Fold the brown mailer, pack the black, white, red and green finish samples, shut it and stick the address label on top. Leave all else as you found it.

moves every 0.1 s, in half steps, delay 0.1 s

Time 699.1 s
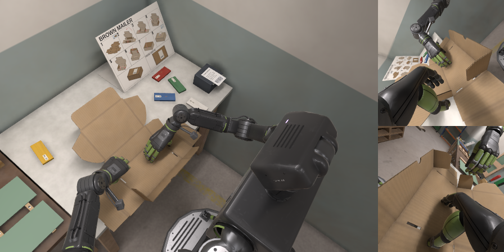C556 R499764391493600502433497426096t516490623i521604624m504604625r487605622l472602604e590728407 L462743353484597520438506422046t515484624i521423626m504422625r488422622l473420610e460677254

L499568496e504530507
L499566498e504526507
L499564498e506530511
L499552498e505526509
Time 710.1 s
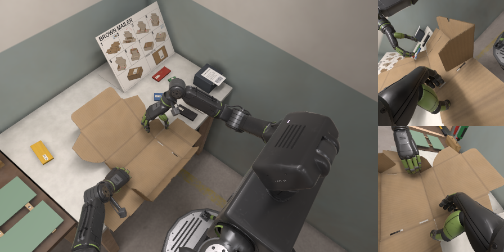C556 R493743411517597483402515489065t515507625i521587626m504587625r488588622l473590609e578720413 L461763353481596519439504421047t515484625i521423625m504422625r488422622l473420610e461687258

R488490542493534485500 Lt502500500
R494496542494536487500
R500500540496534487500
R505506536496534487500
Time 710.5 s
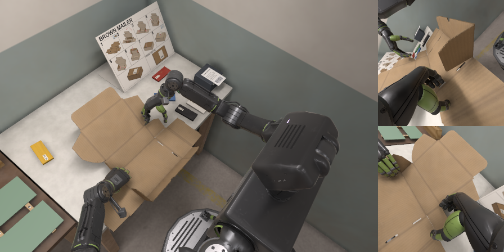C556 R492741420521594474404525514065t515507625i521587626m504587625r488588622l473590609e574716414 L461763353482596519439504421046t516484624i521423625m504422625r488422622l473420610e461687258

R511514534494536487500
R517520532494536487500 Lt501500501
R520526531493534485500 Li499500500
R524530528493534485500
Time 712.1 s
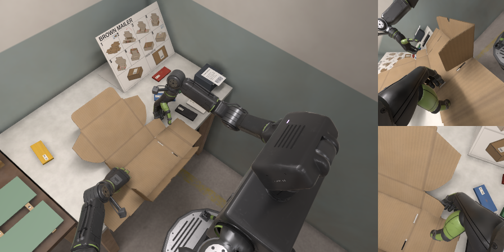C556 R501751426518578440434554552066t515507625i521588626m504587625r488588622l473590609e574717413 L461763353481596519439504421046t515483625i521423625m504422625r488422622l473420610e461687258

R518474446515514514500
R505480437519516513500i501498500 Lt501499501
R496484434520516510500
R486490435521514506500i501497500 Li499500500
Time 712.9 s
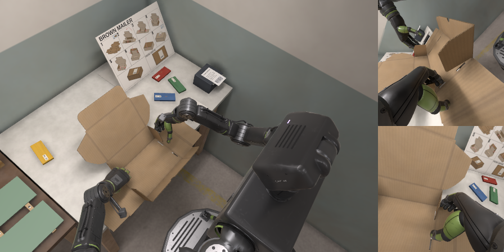C556 R500747402494594465441525577066t515507625i521587626m504587625r488588622l473590609e586731402 L461763352482596519439504421046t515483624i520423625m504422625r488422622l473420610e461687258

R456532461519512500500
R455538472518510498500
R455544483518508496500e467498481
R466534492511506496500i500501499e475492495
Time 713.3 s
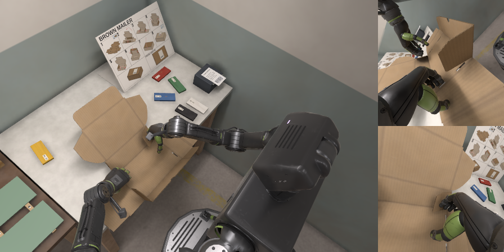C556 R491754394492598479448514584065t515507625i521586626m504587625r488588622l473590609e579733395 L461763352481596519439504421046t515483624i521423625m504422625r488422622l473420610e461687258

R485516499504502499500
R508494506496498501500e512496517
R534476508488494502500e533496530 Lt502501500
R547466516482490504500i500501501
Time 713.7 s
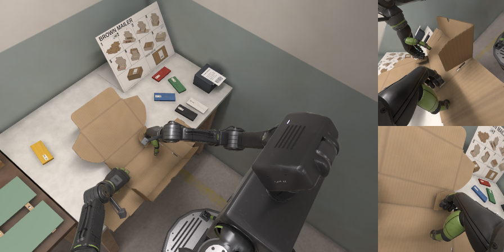C556 R489756394492598482449512585065t515507625i521586625m504587625r488588622l473590609e577732396 L461763352482596519439504421046t515483624i521423625m504422625r488422622l473420610e461687258

R552470525480488502500i500501501
R549480535479488498500 Lt502501501
R545488542478488497500
R541498550475486495500 Li499499500
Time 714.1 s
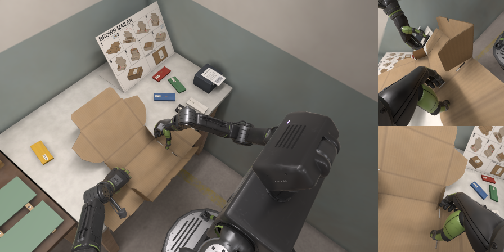C556 R501749399494594466441524577066t515507625i521587626m504587625r488588622l473590609e587731402 L461764352482596520439504421046t515484624i521423625m504422625r488422622l473420610e461687258

R535506556475486495500
R523506545482490497500
Lt503500502
Li501500500
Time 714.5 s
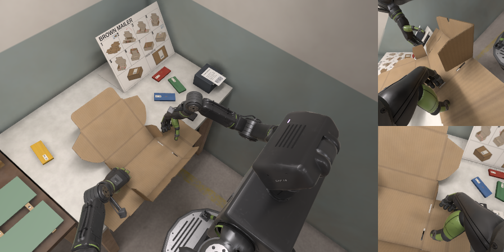C556 R509750408499588452436536568066t515507625i521587626m504587625r488588622l473590609e595728408 L461764353482596519439504421047t515484624i520422625m504422625r488422622l473420610e461687258

hold
Lt503499501
hold
R497502503499500498500
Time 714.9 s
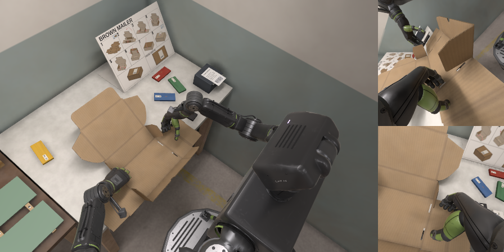C556 R509750408499588452436536568066t515507625i521587626m504587625r488588622l473590609e595728408 L461763352481596519439504421046t515483625i521422625m504422625r488422622l473420610e461687258

R495504504
R492506502
hold
hold
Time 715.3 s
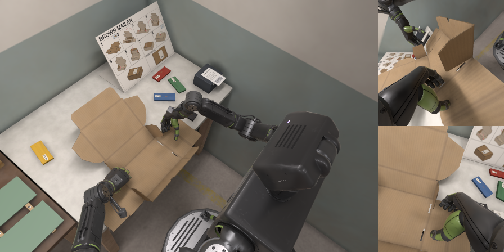C556 R508750408500588452436537568066t515507625i521587626m504587625r488588622l473590609e595728408 L461763352481596519439504421046t515483625i521422625m504422625r488422622l473420610e461687258

hold
R496500501e507488515 Lt503500500
Re513470536
Re517460547
Re518456549
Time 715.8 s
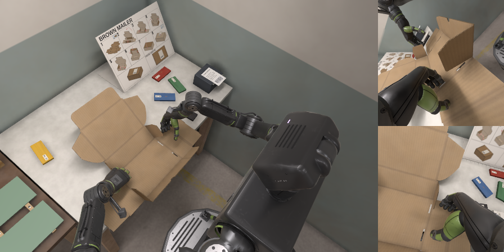C556 R508750408500588452436537568066t515507625i521587626m504587625r488588622l473590609e596725411 L461763352481596519439504421046t515483624i521422625m504422625r488422622l473420610e461687258

R496500501e515452546 Lt502500501
Re511450543
Re510450539
Re507462527
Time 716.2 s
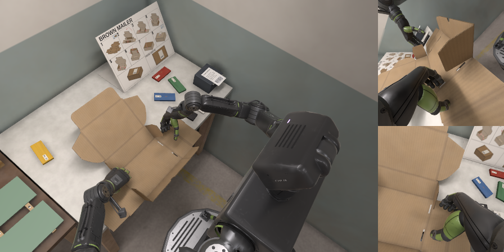C556 R508751408500588452436537568066t515507625i521587626m504587625r488588622l473590609e599715422 L461764353481596519439504421046t515484624i521423625m504422625r488422622l473420610e461687258

hold
hold
R498500501
R498500501500500500500e499514492
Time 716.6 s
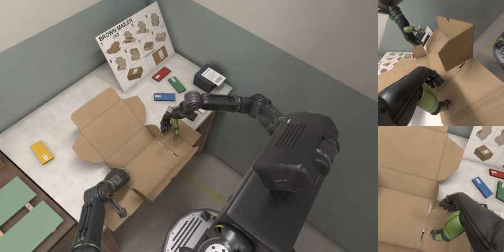C556 R508751408500588452436537567066t515507625i521587626m504587625r488588622l473590609e600710425 L461764353482596519439504421046t515484624i521422625m504422625r488422622l473420610e461687258

Re497534476 Lt503499502
Re492548463
Re489552457
Re485550454
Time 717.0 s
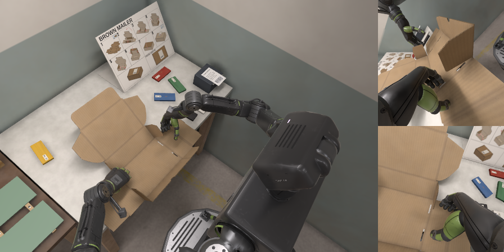C556 R508750408500588452436537567066t515507625i521587626m504587625r488588622l473590609e599716420 L461763353481596519439504421046t515483625i521422625m504422625r488422622l473420610e461687258

R496502499e482548451
Re479546448
Re476544445 Lt502499500
Re473538441
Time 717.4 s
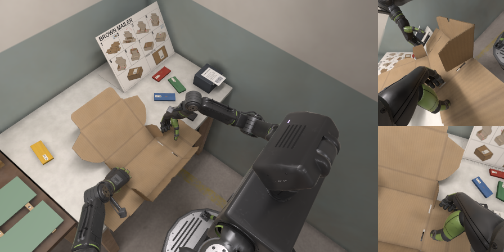C556 R508750408500588452436537568066t515507625i521587626m504587625r488588622l473590609e595727410 L461763353481596519439504421046t515483625i521422625m504422625r488422622l473420610e461687258

Re470534440
R514500506503498501500 L501528496t502500500
R545496517504498507500 L501524496
R560496523509496516500 L501522497
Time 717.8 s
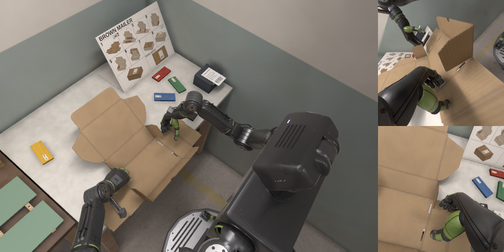C556 R509750409499588452436536568066t515507625i521587626m504587625r488588622l473590609e592734399 L461763352482596519439504421045t515483624i521422625m504422625r488422622l473420610e461687258

R555502514514492525500
R545506504517490528500 Lt502501501
R540508502518490530500
R540510502519490532500
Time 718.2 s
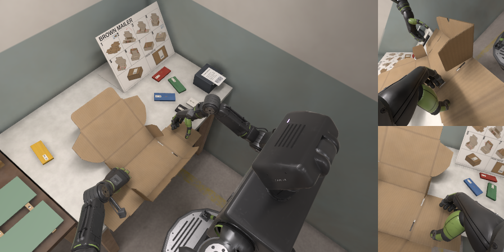C556 R520750412488591460429521567066t515507625i521587626m504587625r488588622l473590609e611736396 L461764352482596519439504421046t515483624i521422625m504422625r488422622l473420610e461687258

R542510501519490532500
R543510503516490531500e590490446
R541512504516490531500
R540512500518490530500
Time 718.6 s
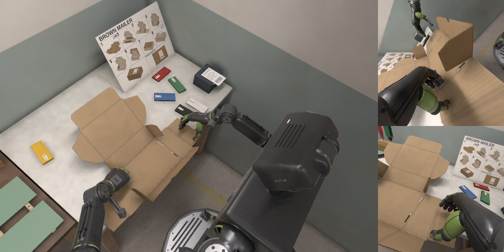C556 R530753413467590472422490562066t515507625i521587626m504587625r488588622l473590609e632735385 L461763352482596520439505421046t515483624i521422625m504422625r488422622l473420610e461687258

R541512495519492532500
R549516482516496531500
R562520463512504530500
R564520452511510528500 Lt503500502
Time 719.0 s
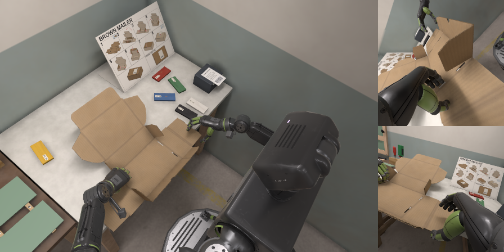C556 R540755412448583481424464555066t515507625i521587626m504587625r488588622l473590609e651727375 L461763352482596520439505421046t515484624i521422625m504422625r488422622l473420610e461687258

R552522452507514523500
R539526458505514517500
R535530457504516513500e523440560
R525536448502522514500e508494485
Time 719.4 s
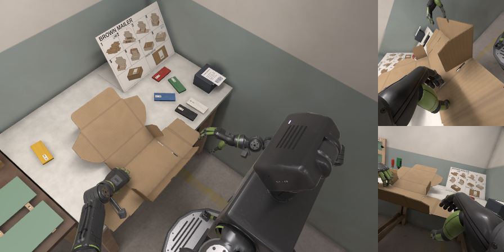C556 R552760402432573492437448558066t515507625i521587626m504587625r488588622l473590609e667708378 L461763352482596520439505421046t514483625i521422625m504422625r488422622l473420610e461687258

R505538436500526513500e495538426 Lt503500500
R468528426500516506500e479558408
R439512435498508501500e466562400
R440492477497514497500e457552371
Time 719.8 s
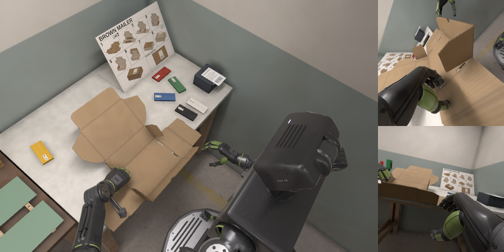C556 R553767389426568504451443566066t515507625i521587626m504587625r488588622l473590609e666713367 L461763352482596520439504421046t515483625i521422625m504422625r488422622l473420610e461687258

R454478515499522496500e443542348 Lt503500500
R461474523502528499500e434534372
R455478518508530504500e434532418
R447480511513528502500e435534456 Lt504501500
